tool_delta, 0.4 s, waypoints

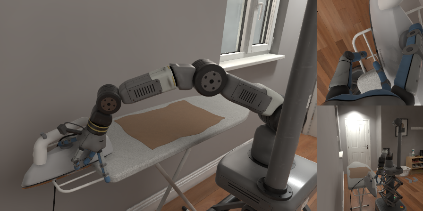R -213 446 643, -38 92 1, 41 16 90, 24, tips 0 -19 123, 94 0 111, 0 19 123, -96 0 109. Camera 1361, 1 36 93, 100 -4 0

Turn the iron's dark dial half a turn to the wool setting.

R496503488499493502501t500500500i466500517m500500500r499500499
